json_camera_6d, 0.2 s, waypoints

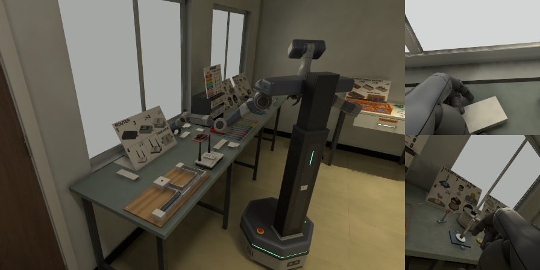R 757 -287 2014, -43 61 67, -50 -77 39, 38, tips 15 10 124, 15 83 125, 6 44 74, -10 40 66, -22 39 59. L -220 -22 1858, 6 60 80, 98 10 -14, 38, tips 16 -10 124, 15 -84 125, 6 -44 74, -10 -40 66, -21 -39 60. Base. Camera 1530, 3 -91 -41
{"right": {"position": [0.757, -0.287, 2.014], "rotation": [-0.757, 0.165, -0.633, -0.497, -0.774, 0.393], "gripper": 0.038, "thumb": [0.015, 0.010, 0.124], "index": [0.015, 0.083, 0.125], "middle": [0.006, 0.044, 0.074], "ring": [-0.010, 0.040, 0.066], "little": [-0.022, 0.039, 0.059]}, "left": {"position": [-0.220, -0.022, 1.858], "rotation": [0.164, -0.794, 0.585, 0.985, 0.098, -0.144], "gripper": 0.038, "thumb": [0.016, -0.010, 0.124], "index": [0.015, -0.084, 0.125], "middle": [0.006, -0.044, 0.074], "ring": [-0.010, -0.040, 0.066], "little": [-0.021, -0.039, 0.060]}, "base": [0.000, 0.000, 0.000]}

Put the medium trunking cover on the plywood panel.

{"right": {"position": [0.757, -0.287, 2.014], "rotation": [-0.757, 0.165, -0.633, -0.497, -0.773, 0.393], "gripper": 0.038, "thumb": [0.015, 0.010, 0.124], "index": [0.015, 0.084, 0.125], "middle": [0.006, 0.044, 0.075], "ring": [-0.010, 0.040, 0.066], "little": [-0.021, 0.039, 0.060]}, "left": {"position": [-0.219, -0.021, 1.859], "rotation": [0.165, -0.793, 0.586, 0.985, 0.098, -0.144], "gripper": 0.038, "thumb": [0.015, -0.012, 0.124], "index": [0.015, -0.082, 0.125], "middle": [0.006, -0.044, 0.074], "ring": [-0.010, -0.040, 0.066], "little": [-0.021, -0.039, 0.060]}, "base": [0.000, 0.000, 0.000]}
